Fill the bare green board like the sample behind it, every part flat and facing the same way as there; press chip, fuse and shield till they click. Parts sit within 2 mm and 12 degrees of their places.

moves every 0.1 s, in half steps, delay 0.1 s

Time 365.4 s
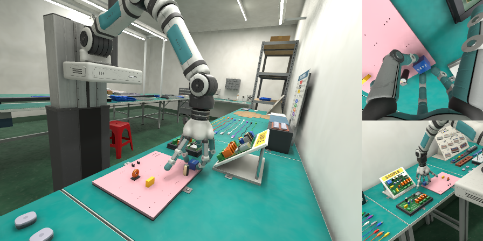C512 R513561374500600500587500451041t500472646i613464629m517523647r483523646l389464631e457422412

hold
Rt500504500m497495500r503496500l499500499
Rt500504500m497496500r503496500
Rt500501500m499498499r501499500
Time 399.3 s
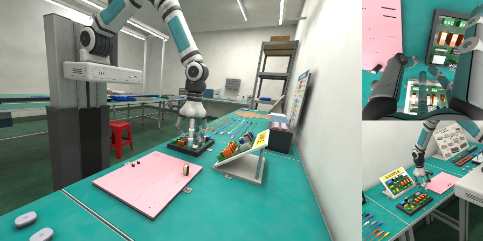C512 R509549399500600500598500520026t500479647i612464630m513517646r488517646l389464631e454405426

R487500398500552500500
R487500400498550500500
R489508406498550500500
R489518418500548500500
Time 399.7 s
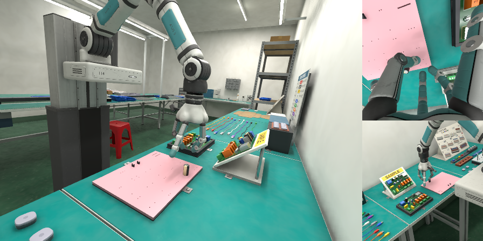C512 R507550376500600500598500480026t500479647i613463629m513517646r488517646l389464631e451411415

R493520441498538500500
R496516465498524500500
R498508486498512500500
hold
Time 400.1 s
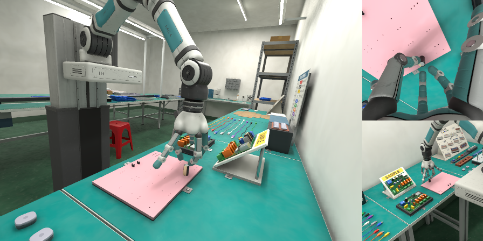C512 R506554363500600500588500453026t500479647i613463629m513517646r488517646l389464631e451418408

hold
hold
hold
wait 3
R500510502
